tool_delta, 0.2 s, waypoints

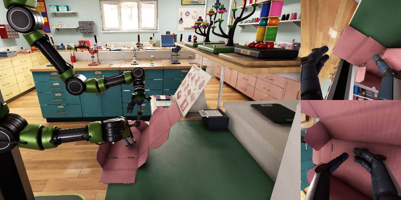R -98 487 763, 27 82 51, 20 47 -86, 11, tips 0 -15 146, 12 14 146, -12 13 146. L -104 455 953, -29 96 -3, 44 11 -89, 109, tips 0 64 145, 12 -62 146, -12 -62 146. Base. Camera 514, -1 35 94, 100 1 0

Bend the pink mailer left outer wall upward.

R492505510500499500518t500500500i500500500m500535505 L506498506492531520477t500489500i500513500m500511500 B500500500
